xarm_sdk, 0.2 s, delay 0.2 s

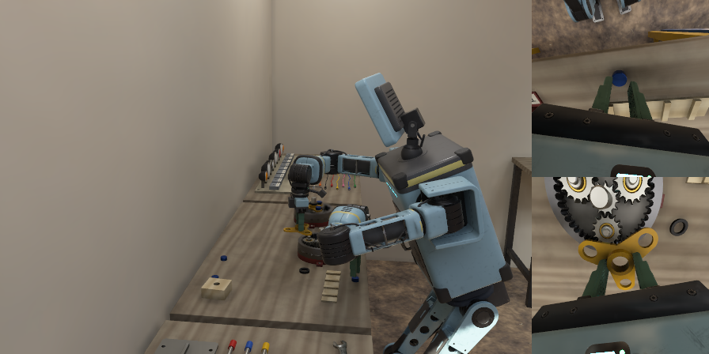R 456 -186 128, 0 0 -100, -11 99 0, 40. L 271 27 37, -1 0 -100, 46 89 -1, 26. Base. Camera 536 1719 831, 3 -97 -26, -100 -2 -1
right.set_servo_cartesian([456.1, -186.0, 128.1, -179.9, 0.1, -173.9])
right.set_gripper_position(305)
left.set_servo_cartesian([271.2, 26.7, 37.0, -179.6, -0.6, 152.3])
left.set_gripper_position(200)
base.move(0.0, 0.0, 0.0)

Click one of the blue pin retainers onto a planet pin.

right.set_servo_cartesian([381.0, -200.0, 142.6, -180.2, -0.2, -184.3])
right.set_gripper_position(0)
left.set_servo_cartesian([271.2, 26.7, 37.6, -179.7, -0.6, 152.3])
base.move(0.1, 0.0, 0.0)
